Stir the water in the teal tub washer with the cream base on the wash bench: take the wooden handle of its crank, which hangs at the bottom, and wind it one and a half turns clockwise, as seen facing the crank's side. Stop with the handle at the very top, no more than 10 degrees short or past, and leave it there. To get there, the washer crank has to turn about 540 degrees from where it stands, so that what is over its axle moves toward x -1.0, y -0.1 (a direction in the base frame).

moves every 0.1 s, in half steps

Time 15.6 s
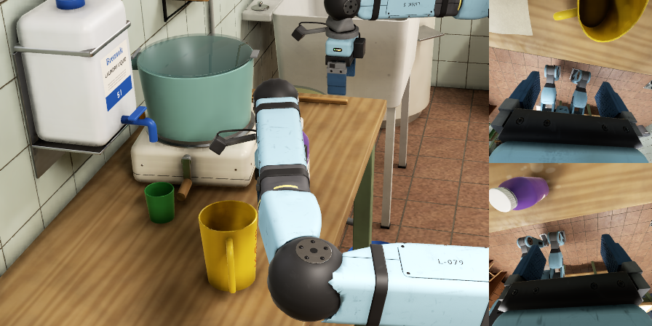C529 R540680663500600500530500595094e634647694 L501685553500600500530500596094e507653454

hold
R493500495500504500500
R482502486501510501482
R469504477504516504500
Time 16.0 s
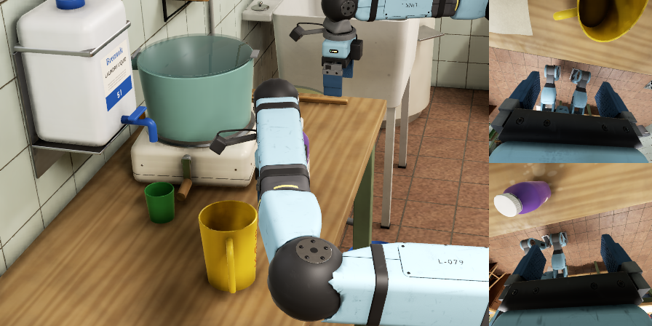C529 R537680661499600501535499594094e632647693 L501685553500600500530500596094e507653454

R458502468504522507464
R450500462504526507500
R447502459504528507500
R446506457504530507500
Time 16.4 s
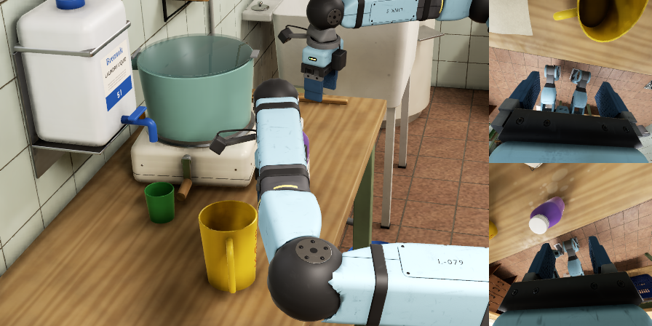C529 R526681652494600505553499585058e622645690 L501685553500600500530500596094e507653454

R446510460504530507500e447484477
R451514466504526507500
R459516472504522507500
R470516484503516506500
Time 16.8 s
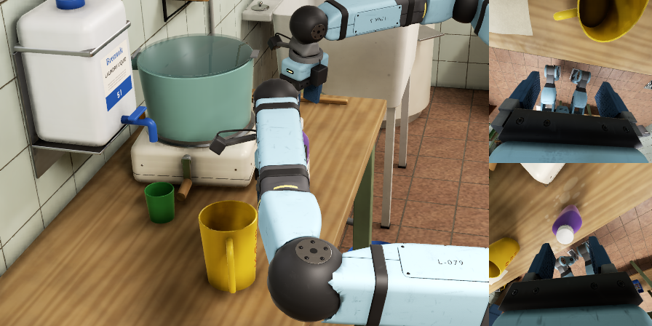C529 R516684645491599509568500574058e611643685 L501685553500600500530500596094e507653454

R482512492501510501500
R493508495
hold
R500500500
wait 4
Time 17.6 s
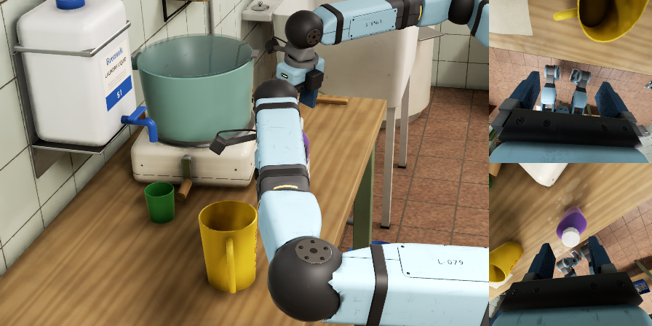C529 R514685644491599510571500571058e608643684 L501685553500600500530500596094e507653454

R500516500501500501497
R501534499501500501489
R500542500
R497540503500500500495
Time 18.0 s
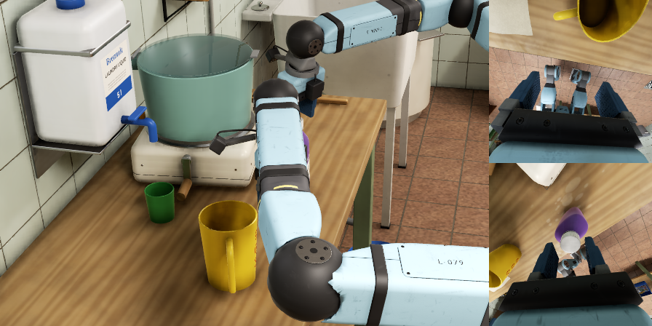C529 R514691644490599510571500571047e608645684 L501685553500600500530500596094e507653454

R497530503
R499516501
R500506500
R500502500
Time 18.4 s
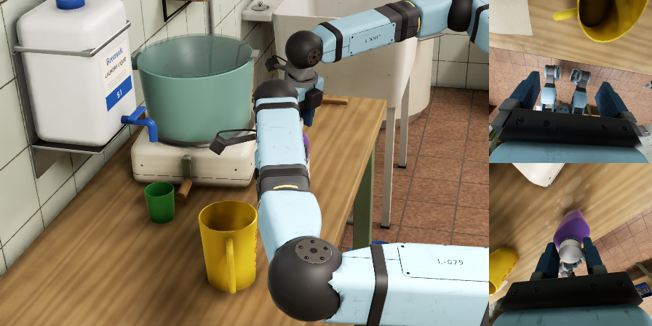C529 R514696644490599510571500571042e607647684 L501685553500600500530500596094e507653454

R500500500500500500460
R500500500500500500460
R500500500500500500490
R500500500500500500490
R500500500499500499490
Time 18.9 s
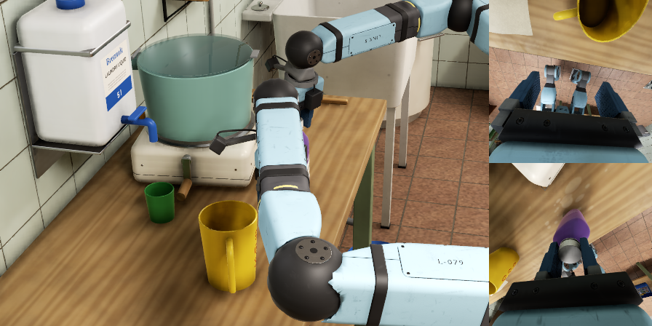C529 R514696644490599510571500571032e608647684 L501685553500600500530500596094e507653454

hold
R500500500500500500500
hold
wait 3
R504492513
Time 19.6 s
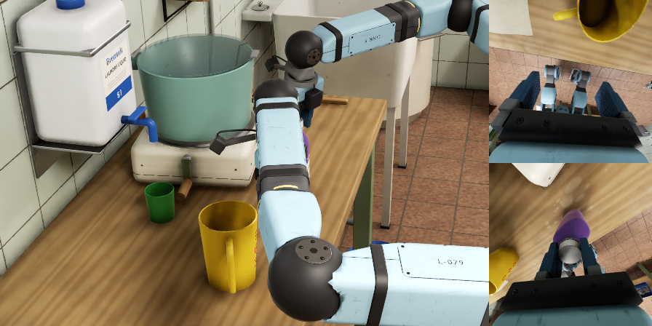C529 R514696645490599510571500571032e608647685 L501685553500600500530500596094e507653454

R511482530
R517480552
R523482571e543496518
R525490582e550500520
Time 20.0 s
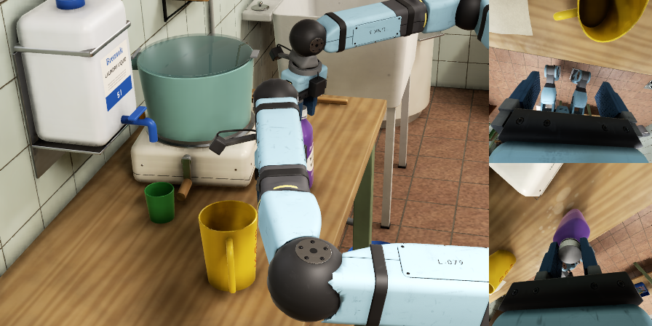C529 R517693656490599510571500571032e615647688 L501685553500600500530500596094e507653454

R527498584e550508520
R523506573e537510515
R520508558e532508512
R512510535
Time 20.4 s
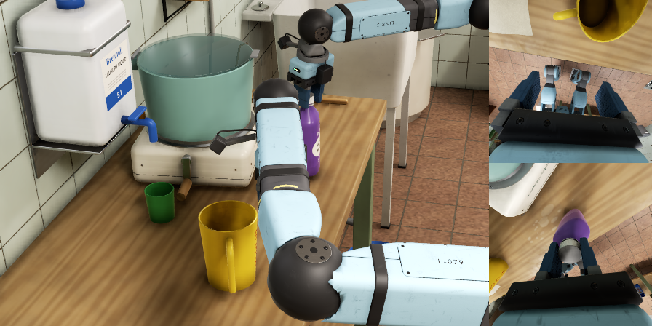C529 R522694672490599510571500571032e624649691 L501685553500600500530500596094e507653454

R505510517
R501508507
R501504501
hold
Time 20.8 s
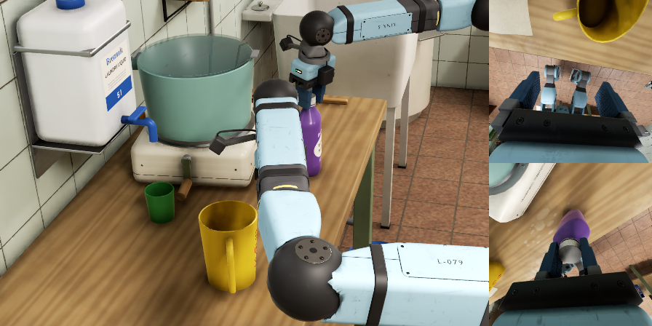C529 R523696674490599510571500571032e625650692 L501685553500600500530500596094e507653454

hold
L500500500
hold
R500500500500500500522
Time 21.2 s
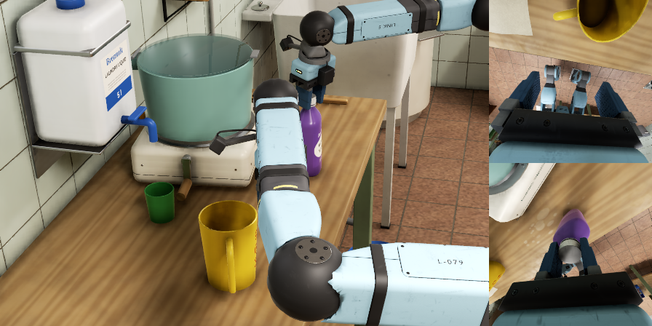C529 R523696674490599510571500571032e625650692 L501685553500600500530500596094e507653454

hold
hold
hold
R500498500500502500500
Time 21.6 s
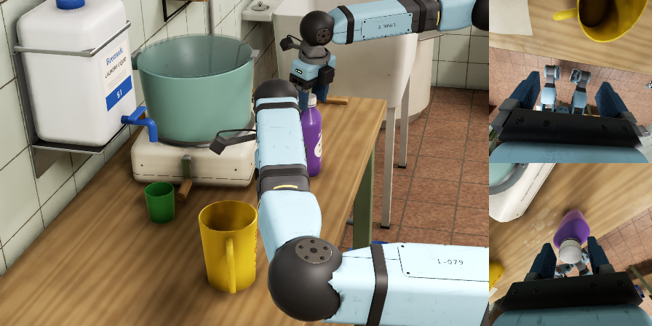C529 R523696674490599510571500571054e625650692 L501685553500600500530500596094e507653454

R502482496499506501500
R500462492498510504500
R493448477497516505500
R478444461497522505500
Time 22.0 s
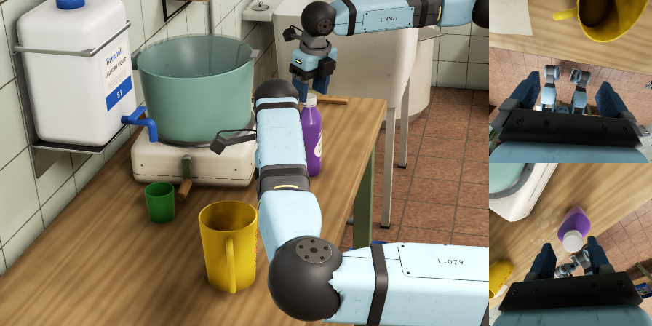C529 R522689672488599509576503565054e625648691 L501685553500600500530500596094e507653454

R456466445495524507500
R437496436495526507497e436484474
R427520439495526507500e429490469
R424530445497526508500
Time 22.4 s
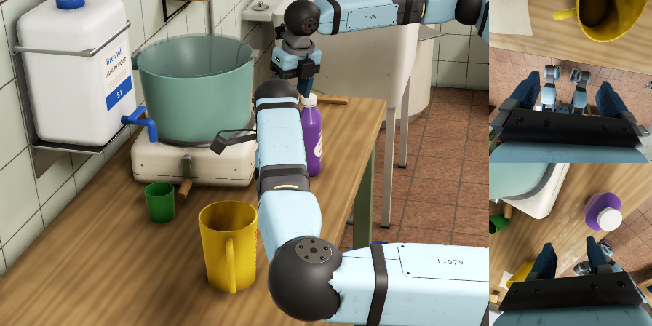C529 R510686659485599509587509548051e612645686 L501685553500600500530500596094e507654454

R425538449497526508500
R425542455495526510495
R424548460495526510500
R423550465495526510500
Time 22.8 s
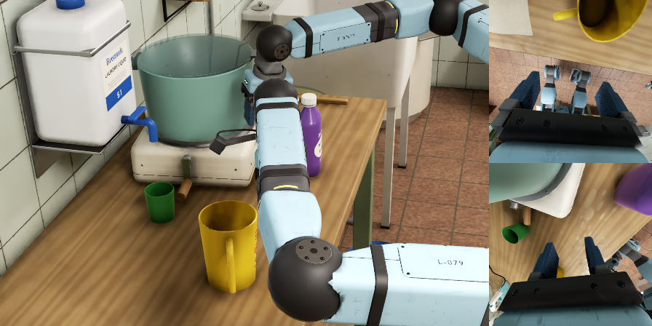C529 R495694649482598509594514531046e596648678 L501685553500600500530500596094e507654454

R421550469495526510500
R421552472497526508495
R421554477497526508500
R419554481497526508500
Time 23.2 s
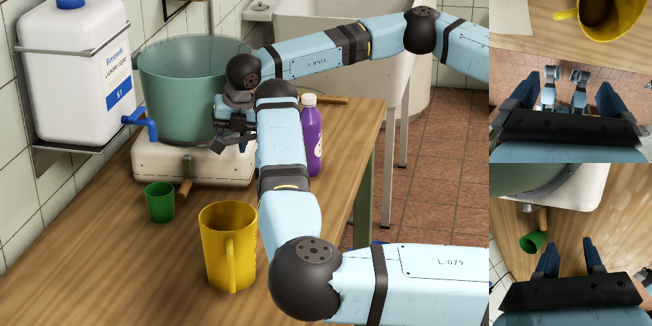C529 R475706642478597510597521508041e581654666 L501685553500600500530500596094e507654454

R419554487495526510500
R421554493495524510500
R431546500497522508500
R443536503498518507500
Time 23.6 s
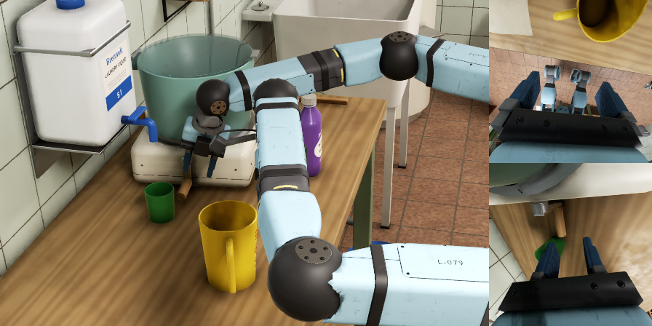C529 R458718640474596511596527489041e568662652 L501685553500600500530500596094e507654454

R463524504500512506500
R480516505
R491506505501502501500
R497502503
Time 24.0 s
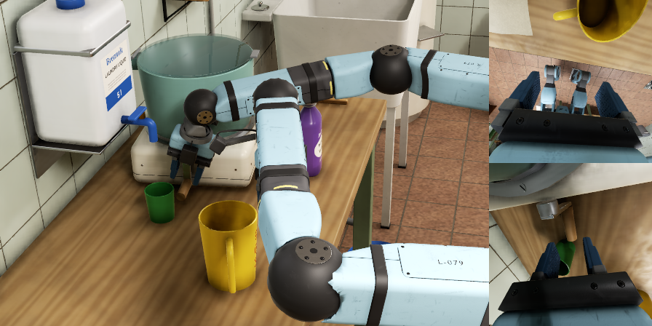C529 R452721640473595512594529483041e564666646 L501685553500600500530500596094e507654454

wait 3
R500500500
hold
hold
R498514504502500496497
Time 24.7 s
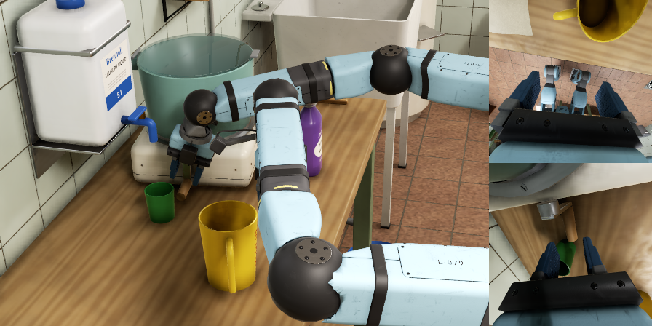C529 R452722640473595513594529483041e564666646 L501685553500600500530500596094e507654454

R494532508502502493500
R490544509503502492500
R488546508503500492497
R490544507503500495500
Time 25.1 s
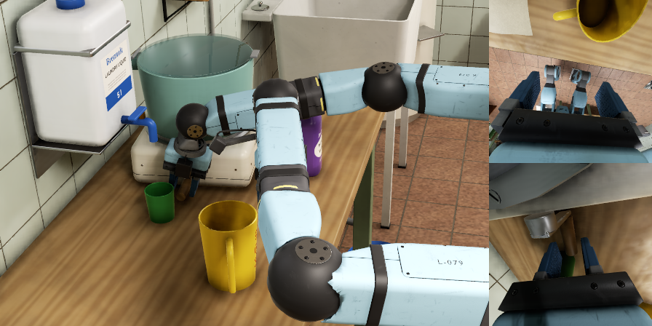C529 R450731642480597515596523483035e559671637 L501685553500600500530500596094e507654454

R493538507501502499497
R494526505
R496514504501500501497
R499506501
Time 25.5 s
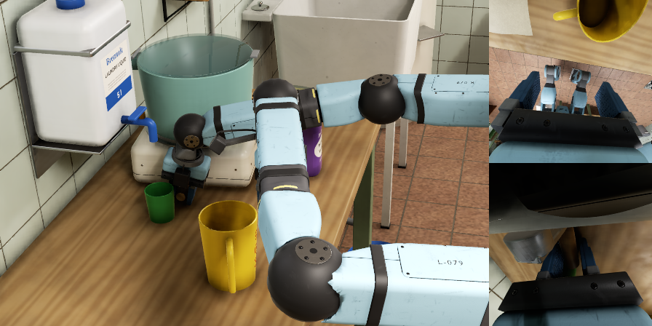C529 R449736643479597516596523483029e557676632 L501685553500600500530500596094e507654454

R500502500500500500497
hold
R500502500500500500497
hold
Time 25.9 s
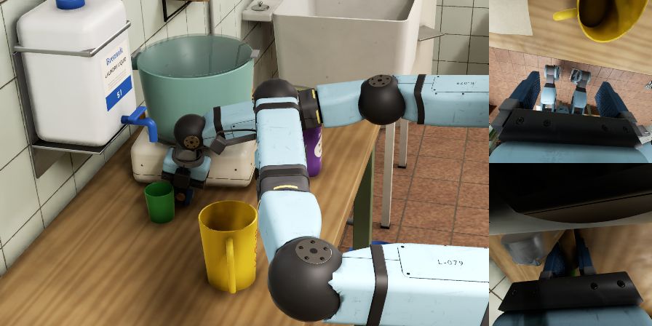C529 R449737643480597516596523483023e557676631 L501685553500600500530500596094e507654454

R500500500500500500497
hold
hold
R490498501501500507500
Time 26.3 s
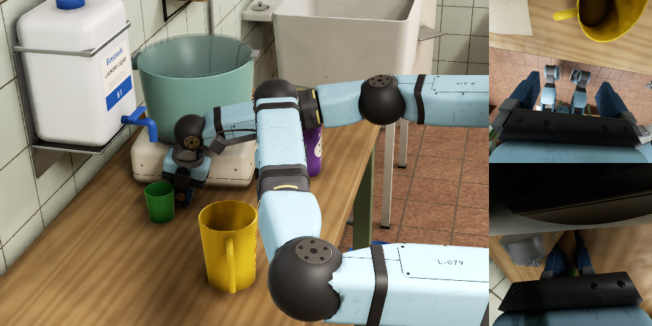C529 R449737643479596516596524483021e557676631 L501685553500600500530500596094e507654454

R479498503502500514500
R470496505505500520500
R463492506506500527500
R459486508505500533500
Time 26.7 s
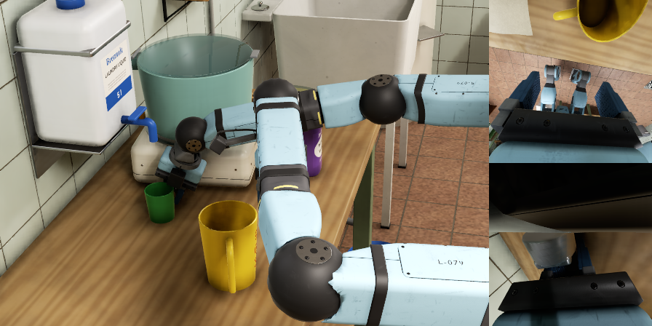C529 R443736644465592518591538484022e558676633 L501685553500600500530500596094e507654454

R459480508507500534500
R461474508506500537500
R463470506506500537500
R468464507506500537500
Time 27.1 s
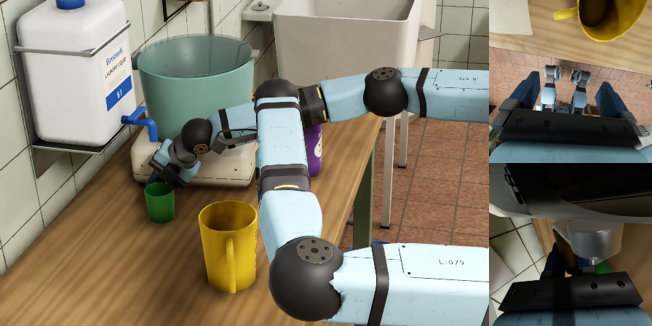C529 R434729646438575524574566487022e560674638 L501685553500600500530500596094e507654454

R476458506506500537500
R486452505507500534500e517464533
R496448501507498534500
R510444499505498530500
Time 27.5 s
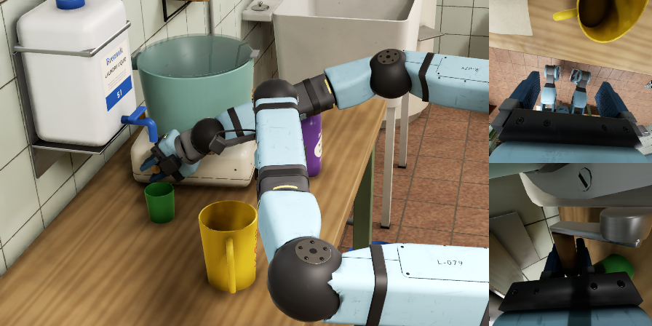C529 R432719646420555526554584491022e564668646 L501685553500600500530500596094e507654454

R526446496504500523500
R540452494504500513500
R551462491500500503500
R554476492498500489500
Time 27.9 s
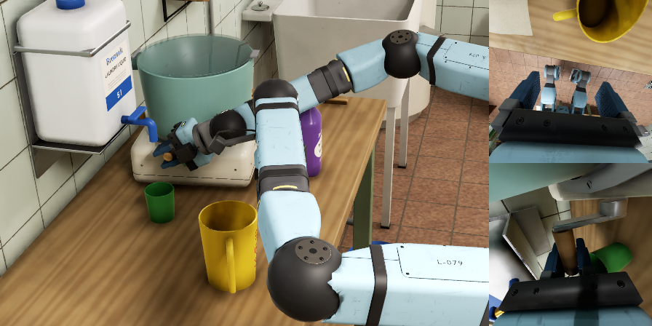C529 R441710644417549526548587491021e571662657 L501685553500600500530500596094e507654454

R554486492497500479500
R549492491495500470500
R547496493495500464500
R541500492494500463500
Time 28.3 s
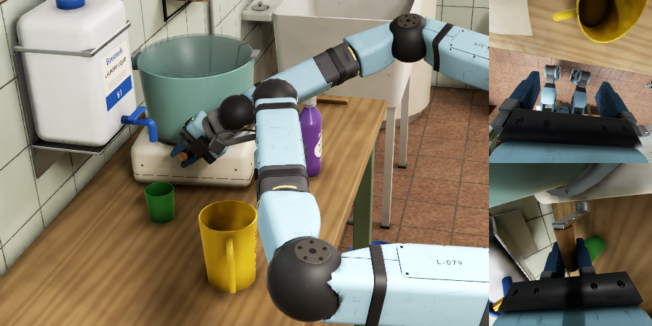C529 R451711643430568524567573488022e575654661 L501685553500600500530500596094e507654454

R537506494494500463500
R534514493494500463500
R530520495492500461500
R526526496494500460500
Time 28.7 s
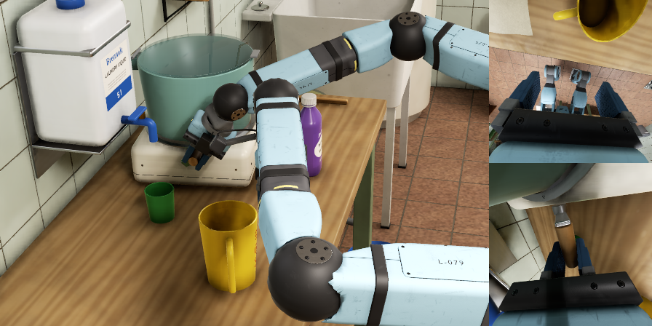C529 R458713642453586520585550485021e574653659 L501685553500600500530500596094e507654454

R523526496495500461500
R520526495494500463500
R516526497494500463500
R511530498494500463500
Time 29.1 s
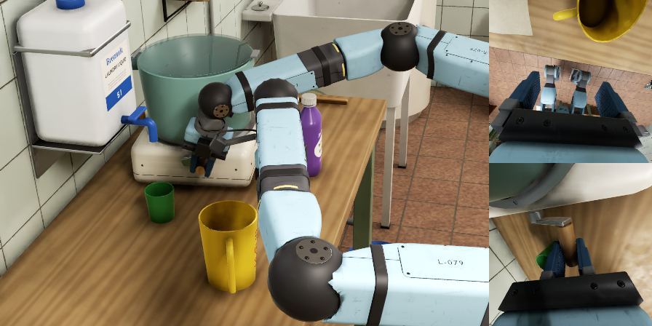C529 R462718641479597515596523483022e569656653 L501685553500600500530500596094e507654454

R507538499495500461500
R501548501496500466500
R496554501497500476500
R484560503499500487500
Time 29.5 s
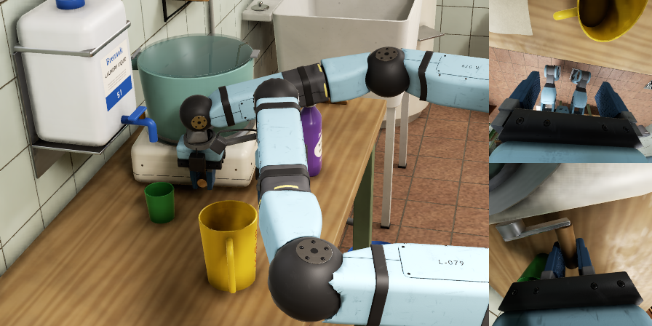C529 R462728641501599511598501482022e561665641 L501685553500600500530500596094e507654454

R474558504500500497500
R464546505502500511500
R456536508506500522500
R451518509507500529500
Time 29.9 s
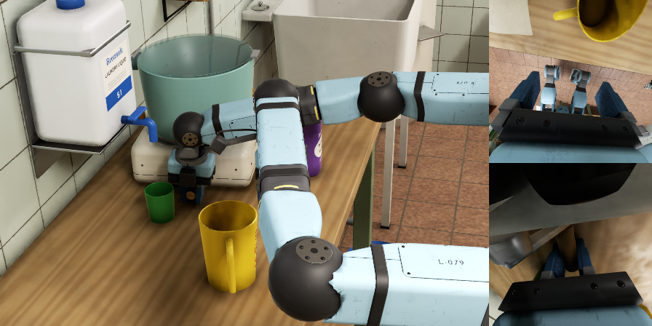C529 R454737642491599513598511483022e556674630 L501685553500600500530500596094e507654454

R446502508508500536500
R444490510508500539500
R446488511508500539500
R450482510508500539500
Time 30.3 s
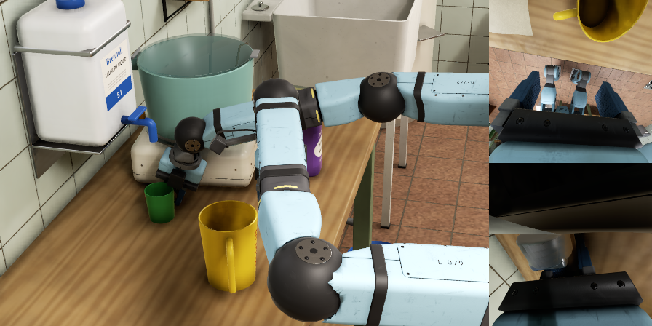C529 R442736644464592518591539484022e557674631 L501685553500600500530500596094e507654454

R456478510508500539500
R460472509508500539500
R464468508506500537500
R468462507506500537500e509470522
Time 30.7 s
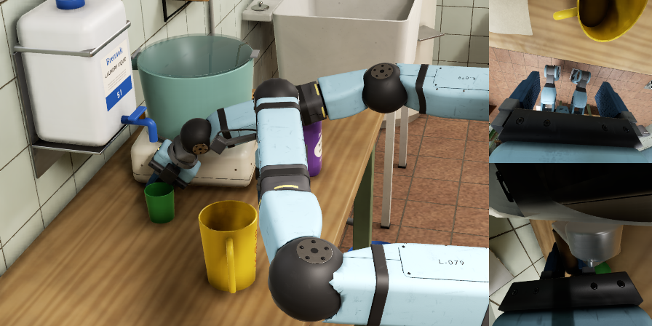C529 R434729646439576523575564486022e559672636 L501685553500600500530500596094e507654454

R476458506508500536500e507464523
R483454505508500536500
R493450504507500534500
R508448500505500530500e527460543
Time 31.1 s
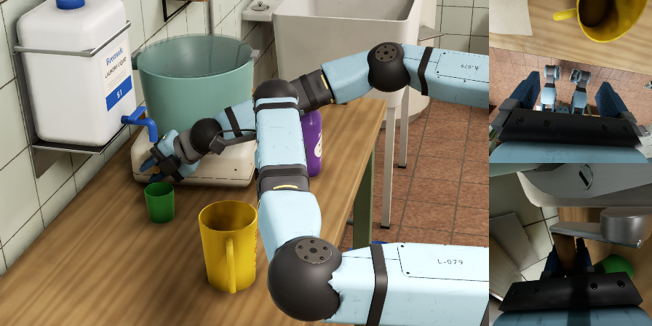C529 R432719646421556526556583490022e562663642 L501685553500600500530500596094e507653454

R523448498504498526500e534474556
R537452494503498516500e541474557
R549460491
R549474491499500496500
